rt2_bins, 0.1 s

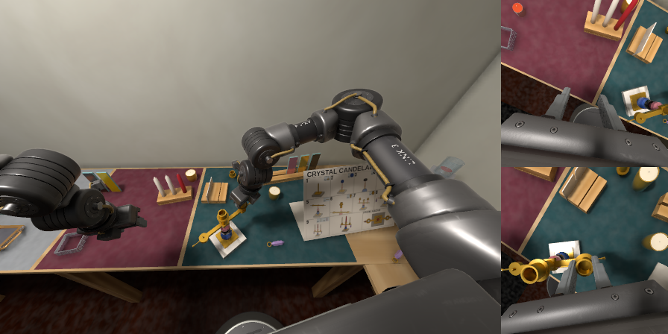R 495 -80 1004, 25 17 -95, 54 -84 -1, 27. L 457 260 1055, 34 0 -94, 0 -100 0, 52. Base. Camera 131 -21 1521, 71 -18 -68, -25 -97 0

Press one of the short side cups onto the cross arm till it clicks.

0 128 128 128 128 128 128 255 128 128 128 128 128 128 134 128 128 128
